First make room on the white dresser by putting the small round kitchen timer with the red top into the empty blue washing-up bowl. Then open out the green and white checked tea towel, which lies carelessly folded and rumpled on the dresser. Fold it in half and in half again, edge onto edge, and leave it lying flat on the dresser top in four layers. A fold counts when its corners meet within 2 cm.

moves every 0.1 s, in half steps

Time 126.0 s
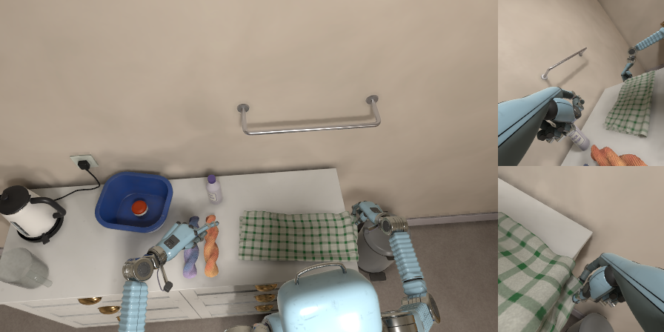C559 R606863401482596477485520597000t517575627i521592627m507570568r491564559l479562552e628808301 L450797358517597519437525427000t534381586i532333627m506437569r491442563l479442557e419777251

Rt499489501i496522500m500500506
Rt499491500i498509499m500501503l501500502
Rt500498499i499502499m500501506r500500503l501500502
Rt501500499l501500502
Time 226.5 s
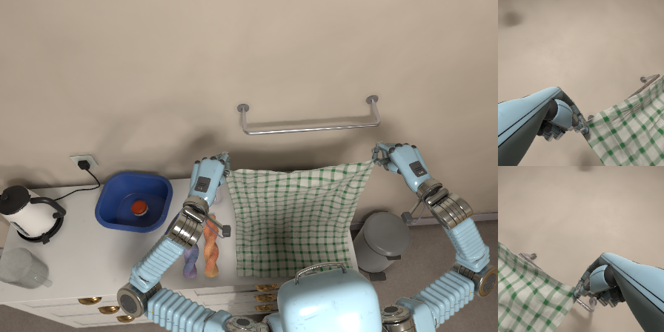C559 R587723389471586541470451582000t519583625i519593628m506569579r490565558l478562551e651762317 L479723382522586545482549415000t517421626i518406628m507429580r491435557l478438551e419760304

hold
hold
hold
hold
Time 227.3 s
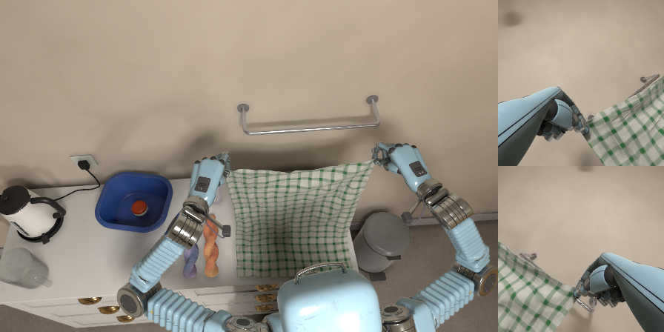C559 R587723389471586541470451582000t519583625i519593628m506569579r490565558l478562551e651762317 L479723382522586545482549415000t517421626i518406628m507429580r491435557l478438551e419760304

hold
hold
hold
hold
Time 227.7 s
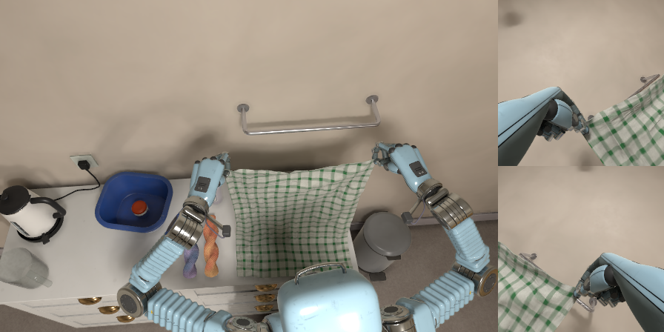C559 R587723389471586541470451582000t519583625i519593628m506569579r490565558l478562551e651762317 L479723382522586545482549415000t517421626i518406628m507429580r491435557l478438551e419760304

hold
hold
R500492492 L500494492
R501482484 L500486482498500500500
R502472474498500500500 L502476472496502499500
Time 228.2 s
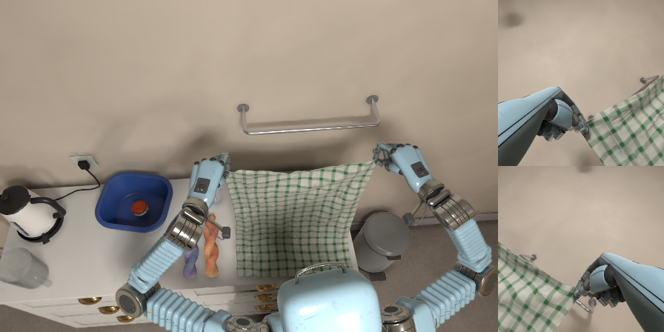C559 R587720387471587541470451582000t519583625i519593628m506569579r490565558l478562551e652761317 L479721379523587544482549415000t517421626i518406628m507429580r491435557l478438551e419759304

R503466468496500501500 L504470464497502497500
R502460464496500501500 L502466462497500497500
R502460464496500501500 L502468462496500499500
R504462464496498501500 L502466462496502499500e496470499
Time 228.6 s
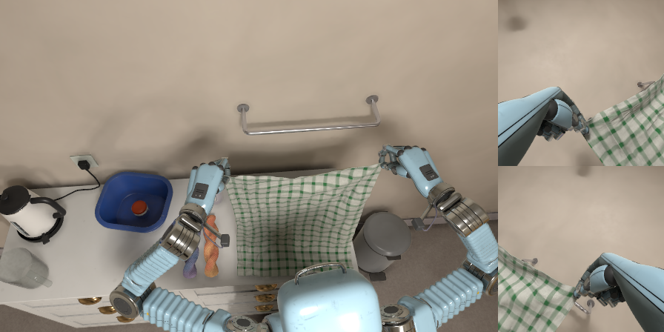C559 R587712379471588538470454583000t519583625i519593628m506569579r490565558l478562551e654752316 L479714371524587542482547413000t517421626i518406628m507429580r491435557l478438551e417752303

R504462464496498501500 L502468464494502499500e496470499
R504462464496500501500 L502468464
R502460464496500501500 L502468462496500499500
R502460464 L502466462497500497500
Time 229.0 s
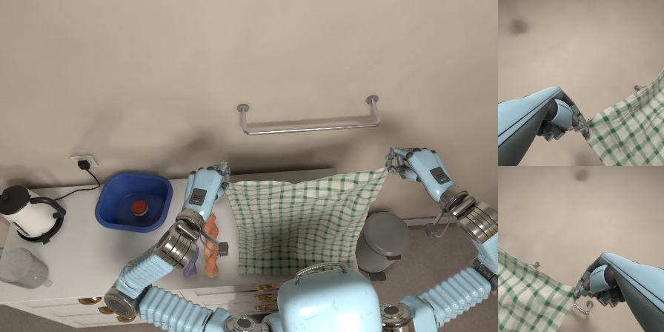C559 R588704371470589535470456585000t519583625i519593628m506569579r490565558l478562551e655744314 L480707363525588539482544412000t517421626i518406628m507429580r491435557l478438551e416745302

R503462466496500501500 L502466462495500497500
R503462466 L502468464
R503464466496498501500 L502470464496500499500
R502470472 L503474470496502499500
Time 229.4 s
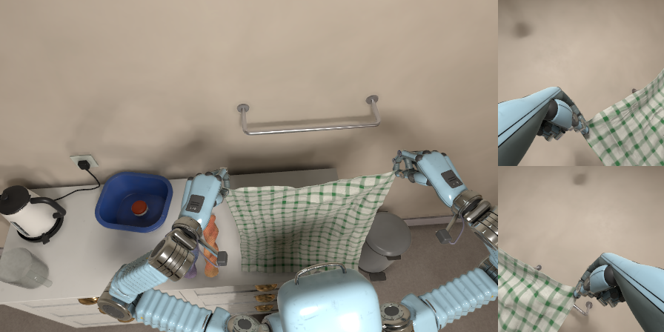C559 R589696364469589533470458586000t519583625i519594628m506569579r490565558l478562551e656735311 L481700355527589537483542411000t517421626i518406628m507429580r491435557l478438551e416736299

R500478480498500502500 L500482480
R500490490 L500492492
hold
hold
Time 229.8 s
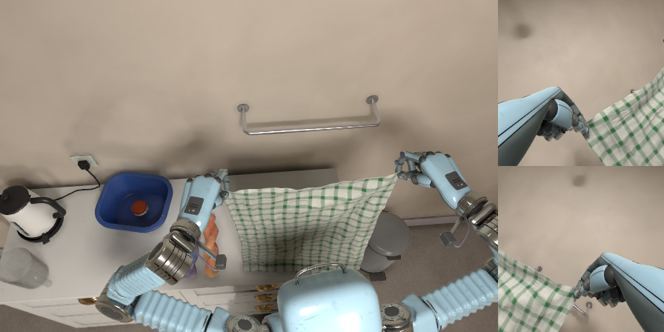C559 R589694362468589532470459586000t519583625i519594628m506569579r490565558l478562551e656732309 L481699353527589536482541411000t517421626i518406628m507429580r491435557l478438551e416734298

hold
hold
hold
hold
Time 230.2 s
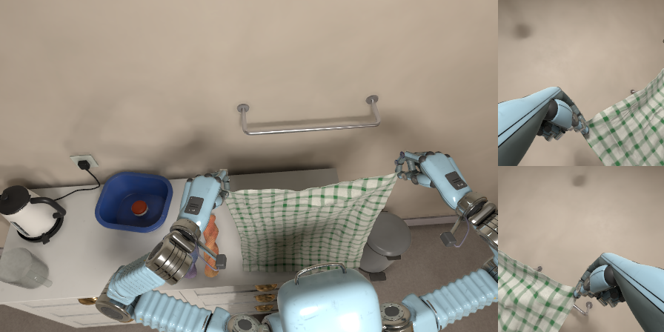C559 R589694362468589532470459586000t519583625i519594628m506569579r490565558l478562551e656732309 L481699353527589536482541411000t517421626i518406628m507429580r491435557l478438551e416734298

hold
hold
hold
hold
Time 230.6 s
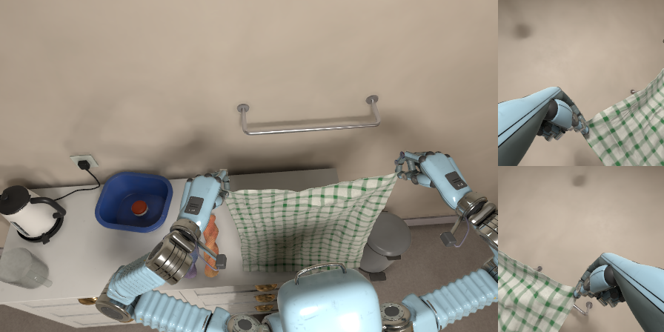C559 R589694362468589532470459586000t519583625i519594628m506569579r490565558l478562551e656732309 L481699353527589536482541411000t517421626i518406628m507429580r491435557l478438551e416734298

hold
hold
hold
hold
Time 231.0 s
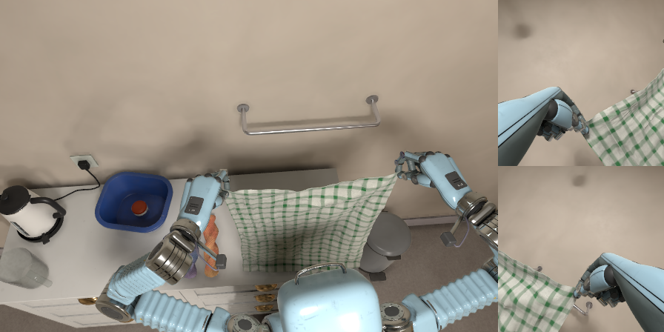C559 R589694362468589532470459586000t519583625i519594628m506569579r490565558l478562551e656732309 L481699353527589536482541411000t517421626i518406628m507429580r491435557l478438551e416734298

hold
hold
hold
hold
hold
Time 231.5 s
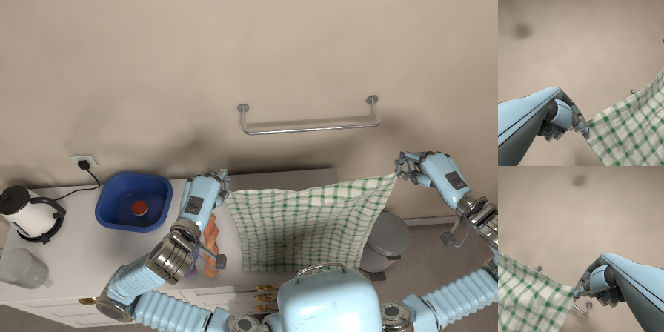C559 R589694362468589532470459586000t519583625i519594628m506569579r490565558l478562551e656732309 L481699353527589536482541411000t517421626i518406628m507429580r491435557l478438551e416734298

hold
hold
hold
hold
hold
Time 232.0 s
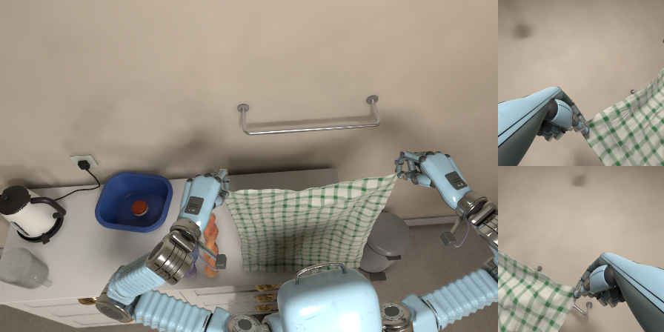C559 R589694362468589532470459586000t519583625i519594628m506569579r490565558l478562551e656732309 L481699353527589536482541411000t517421626i518406628m507429580r491435557l478438551e416734298

R500498508 L500498498
R499498514 L500496498
R498498518 L500494500
R498498520 L500494500
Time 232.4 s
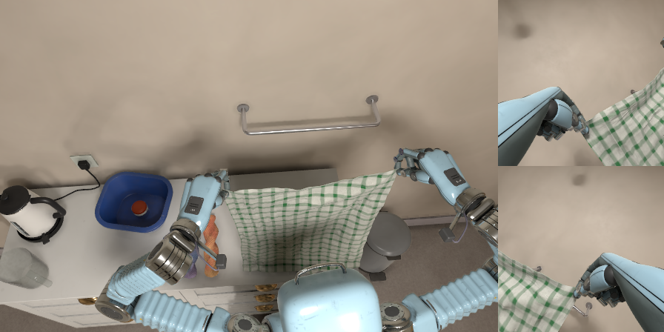C559 R588694364469589532470459586000t519583625i519594628m506569579r490565558l478562551e656731309 L481698353527589536482541411000t517421626i518406628m507429580r491435557l478438551e416733297

R497498522e495500511 L500494500
R497500522e495500511 L500494500
R496500520 L498494500
R497498514
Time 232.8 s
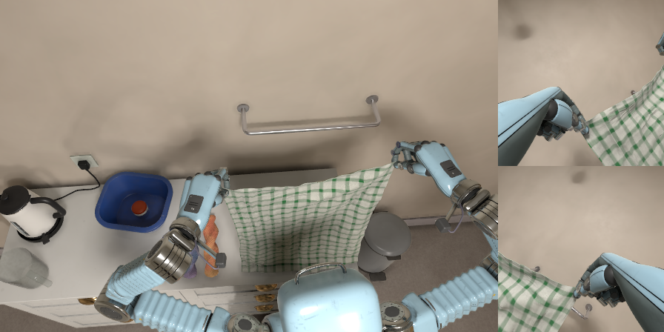C559 R588694369468589532470459586000t519583625i519594628m506569579r490565558l478562551e655731311 L481697353527589536482541411000t517421626i518406628m507429580r491435557l478438551e416732297

R500498508 L500498498
hold
R500500500
hold
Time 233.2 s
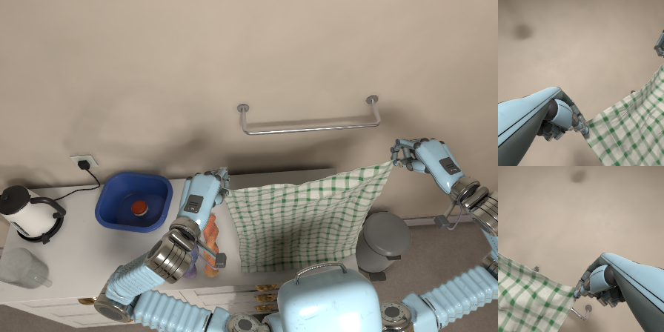C559 R588694370468589532470459586000t519583625i519594628m506569579r490565558l478562551e655731311 L481697353527589536482541411000t517421626i518406628m507429580r491435557l478438551e416732297

hold
hold
hold
hold
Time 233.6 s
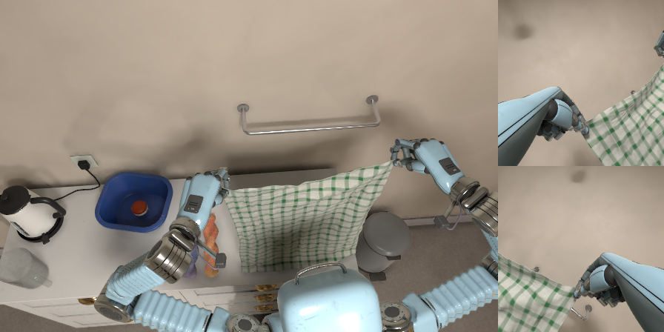C559 R588694370468589532470459586000t519583625i519594628m506569579r490565558l478562551e655731311 L481697353527589536482541411000t517421626i518406628m507429580r491435557l478438551e416732297

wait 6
R499502504 L499502504
R499504512 L498506508
R499508516 L500508510
R499508516 L500508510
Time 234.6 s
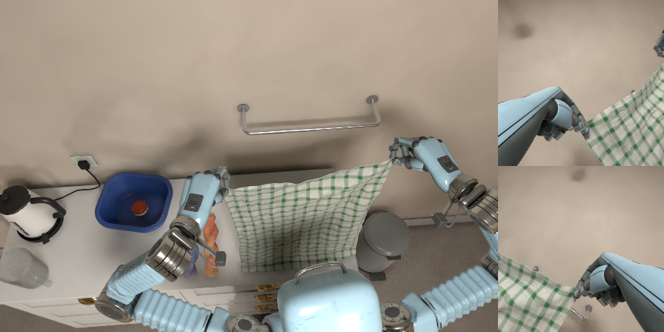C559 R587695373468589532470459586000t519583625i519594628m506569579r490565558l478562551e655731312 L481698354527589536482541411000t517421626i518406628m507429580r491435557l478438551e416733298

R499506516 L500510510
R498506518 L500508510
R498508518 L499508512
R499508516 L499508512
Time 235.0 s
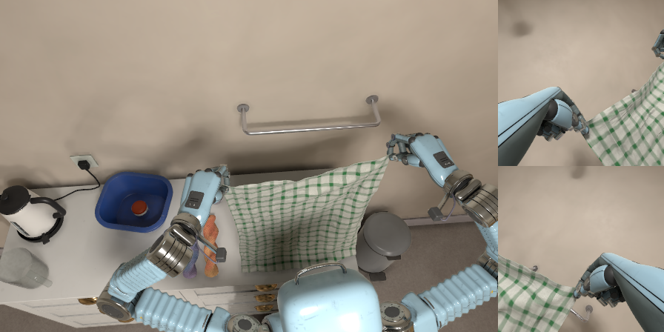C559 R587697376468589532470459586000t519583625i519594628m506569579r490565558l478562551e654733313 L480700357527589536482541411000t517421626i518406628m507429580r491435557l478438551e416735299

R499506514 L500508510
R499504512 L498506508
R498502508
hold
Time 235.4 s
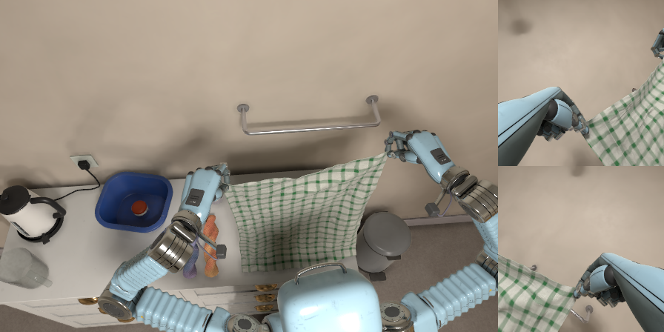C559 R587698379468589532470459586000t519583625i519594628m506569579r490565558l478562551e654733314 L480701359527589536482541411000t517421626i518406628m507429580r491435557l478438551e416736299

hold
hold
L500500500
hold
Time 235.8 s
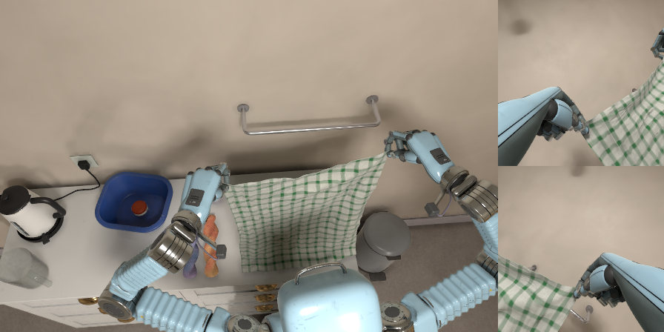C559 R587698379468589532470459586000t519583625i519594628m506569579r490565558l478562551e654733314 L480701359527589536482541411000t517421626i518406628m507429580r491435557l478438551e416736299

hold
hold
hold
hold
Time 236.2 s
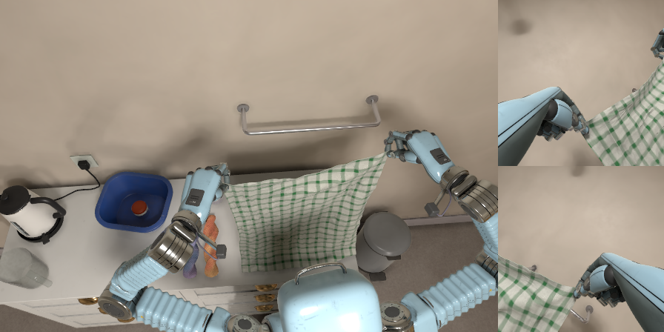C559 R587698379468589532470459586000t519583625i519594628m506569579r490565558l478562551e654733314 L480701359527589536482541411000t517421626i518406628m507429580r491435557l478438551e416736299

hold
hold
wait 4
R501502506 L499504504
R499506514 L500508510
